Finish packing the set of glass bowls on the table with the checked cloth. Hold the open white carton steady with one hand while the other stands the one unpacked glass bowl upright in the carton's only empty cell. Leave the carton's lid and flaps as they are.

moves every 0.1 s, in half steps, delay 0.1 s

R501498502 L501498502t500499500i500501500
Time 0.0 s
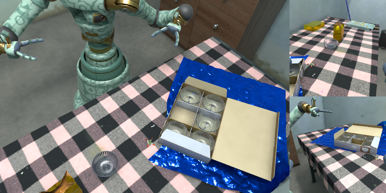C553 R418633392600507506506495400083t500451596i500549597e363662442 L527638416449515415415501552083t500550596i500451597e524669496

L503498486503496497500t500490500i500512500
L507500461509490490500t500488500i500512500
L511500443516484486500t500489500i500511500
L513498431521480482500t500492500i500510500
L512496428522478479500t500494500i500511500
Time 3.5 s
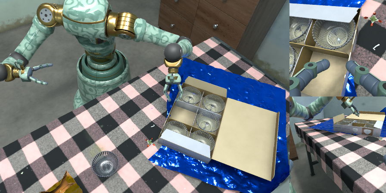C553 R418664391600507506506496400083t500450596i500549597e363694440 L536671371505572431405525519015t500513597i500487597e554672450

R499536504e497544492 L499536503e493560486
R501530504e497542491 L499530503e491558482
R501520502e496534489 L499518504498500501500e492548479
R499506503 Le495530485
R501510497 L501506497502500499500
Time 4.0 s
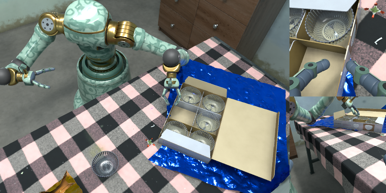C553 R418669392600507506506495400083t500450596i500549597e362703438 L536678371506572431405525519015t500513597i500487597e552686447

R501516497
L501500502500500500500
hold
hold
L501500502
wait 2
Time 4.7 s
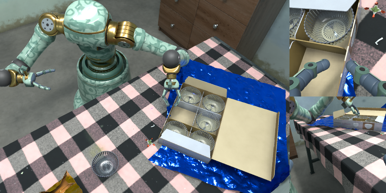C553 R418671392600507506506496400083t500450596i500549597e362704439 L536678371506573431405526519015t500513597i500487597e552685447

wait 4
Le509480512
Le514464520
Le514462520
R498500501 Le513462517
Le510466516
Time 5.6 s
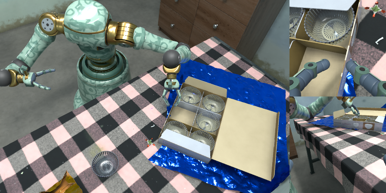C553 R418671392600507506506496400083t500450596i500549597e362704439 L536678371506573431405525519015t500513597i500487597e554678451

Le509466512
Le507468512
Le506466511
Le505470507
hold
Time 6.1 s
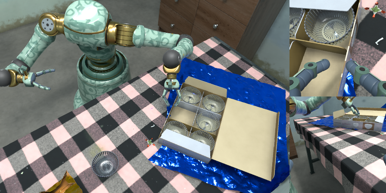C553 R418671392600507506506496400083t500450596i500549597e362705439 L536678371506573431405526519015t500513597i500487597e556670455

hold
hold
hold
L496516495
L494534489498500501500
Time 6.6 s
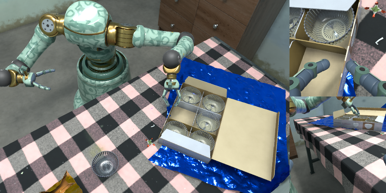C553 R418671392600507506506496400083t500450596i500549597e362705438 L536679371506573431405526519015t500513597i500487597e556670455

L494542489
L495542491
L496534495499498503500
L497524499
L499512503
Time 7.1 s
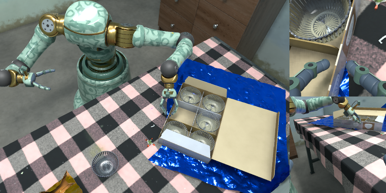C553 R418671392600507506506496400083t500450596i500549597e362705439 L535690368505572431405524518015t500513597i500487597e556670455

L499504503
hold
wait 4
L499496503
hold
hold
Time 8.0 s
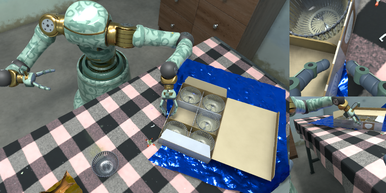C553 R418671392600507506506496400083t500450596i500549597e362705439 L534690368505572431405524518015t500513597i500487597e556671455

hold
Lt500495500i500505500
hold
Lt500494500i500506500
Lt500494500i500506500
Lt500495500i500506500
Li500503499
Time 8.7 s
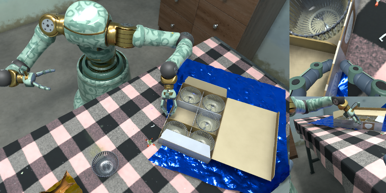C553 R418671392600507506506496400083t500450596i500549597e362705439 L534690368505572431405524518001t500505597i500493598e556671455

L497498503t500496497i500508495
L494498507t500491494i500515491
L486496509t500489493i500521487e502490499
L483496513e500492500
L480496514i500521487
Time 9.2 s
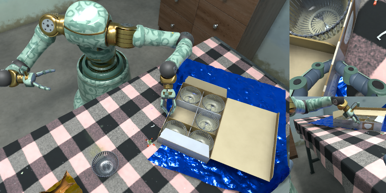C553 R418671392600507506506496400083t500450596i500549597e362705438 L533690369505572431405524518000t500502595i500494597e556670456

L480496514t500492495
L481498513
L483496513
L488496509
L493496505
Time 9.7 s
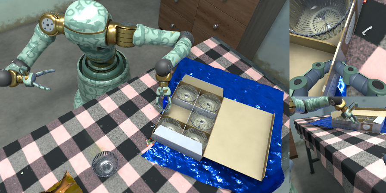C553 R418671392600507506506496400083t500450596i500549597e362704439 L529690372505572431405524518000t500502594i500494597e556670457

hold
hold
hold
hold
hold
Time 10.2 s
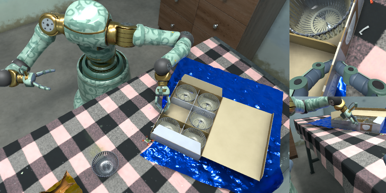C553 R418671392600507506506496400083t500450596i500549597e362704439 L528690372505572431405524518000t500502595i500495597e556670457

Lt500493497i500517490
Lt500497499i500507497
Lt500501500i500499500
Lt500503500i500497500
Lt500505500i500496500
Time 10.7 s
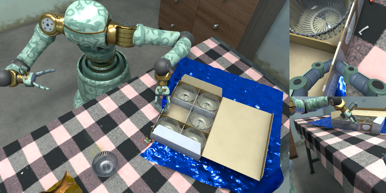C553 R418671392600507506506496400083t500450596i500549597e362704439 L528690372505572431405524518000t500503595i500492597e556670457

Lt500516501i500486499
Lt500527501i500475499
Lt500534501i500467499
Lt500529500i500470499
Lt500517500i500481499
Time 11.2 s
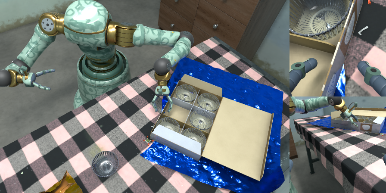C553 R418671392600507506506496400083t500450596i500549597e362704439 L528690372505572431405524518061t500536597i500464598e556670457

Lt500509499
hold
hold
hold
L499496503
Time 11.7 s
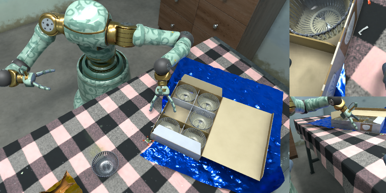C553 R418671392600507506506496400083t500450596i500549597e362704439 L528690372505572431405524518083t500550596i500450597e556670457

L498484501
L497468499
L490456491
L478450480499498503500
L458456462498496507500
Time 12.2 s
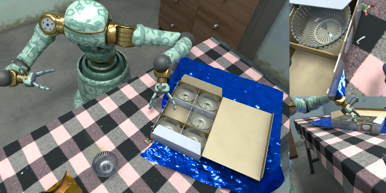C553 R418671392600507506506496400083t500450596i500549597e362704439 L526682370505572431404524517083t500550596i500450597e556668451

L442464447497496510500
L431474434496494512500
L425482429497492514500
L422488426495492515500
L422494426495492515500e461460406
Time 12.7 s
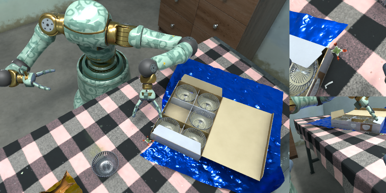C553 R418671392600507506506496400083t500450596i500549597e362704439 L510676354502570429402514512083t500550596i500450597e554658431

L424498426495492515500e449468408
L422500426497494514500e442476411
L425502429496494512500
L428504431495494510500
L435504439
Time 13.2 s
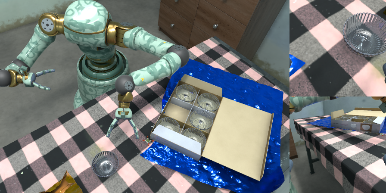C553 R418671392600507506506496400083t500450596i500549597e362704439 L489676333498568426400502505083t500550596i500450597e540649407

L445504450499500503500
L458504462
L471504472
L484500487
hold
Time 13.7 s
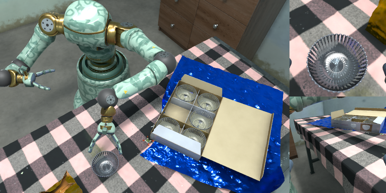C553 R418671392600507506506496400083t500450596i500549597e362704439 L476678321497567426400500504083t500550596i500450597e526647395

L501498502
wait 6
Lt500501500i500499500
Lt500507497i500493497
Lt500515491i500485491
Lt500519486i500481486
Lt500516486i500483486
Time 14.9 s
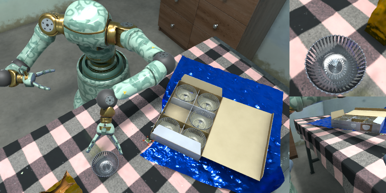C553 R418671392600507506506496400083t500450596i500549597e362704439 L477678321497567426400500504083t500561591i500441592e526647395

hold
hold
hold
hold
L502514493t500490509i500510508
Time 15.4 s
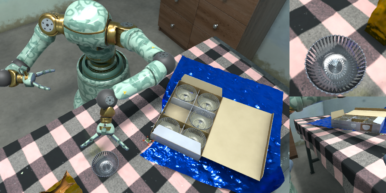C553 R418671392600507506506496400083t500450596i500549597e362704439 L477678321497567426400500504083t500573579i500427580e526647395

L501528485t500488510i500512509
L500536483500498500500i500512509
L501536485i500505503
L500534489i500505504e486506490
L499528492t500495502i500501501
